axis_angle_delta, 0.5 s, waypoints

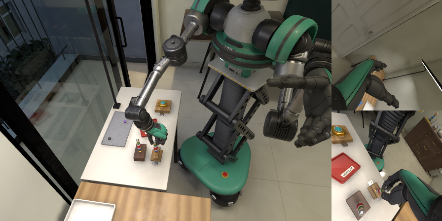R 528 4 115, 22 -7 -97, -91 35 -23, 8, tips 15 35 125, 24 57 126, 6 58 126, -10 40 66, -21 39 60. L 477 416 612, 95 -30 6, -30 -90 31, 96, tips 15 12 123, 21 -106 124, 4 -106 125, -13 -107 122, -28 -104 102. Camera 821 504 912, -41 -56 -72, -78 62 -4

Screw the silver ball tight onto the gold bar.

right position: 0.1 -0.1 0.1; rotation: 0.00 0.01 -1.00 42.0; gripper: 0.0; thumb: 0.1 1.1 -0.4; index: -0.1 -0.5 -0.2; middle: 0.0 -0.5 -0.2; ring: 0.0 0.0 -0.3; little: 0.0 0.0 -0.3
left position: 0.0 0.0 0.0
